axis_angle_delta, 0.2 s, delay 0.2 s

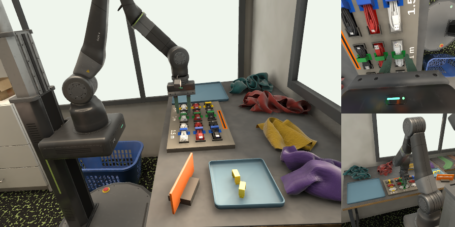R 472 13 55, 0 0 -100, -100 1 0, 37. Base. Camera 510 -841 433, -10 90 -41, 99 6 -11

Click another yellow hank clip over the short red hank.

position: 2.0 -5.7 2.0; rotation: 0.00 0.01 -1.00 13.2
base: 0.0 0.0 0.0
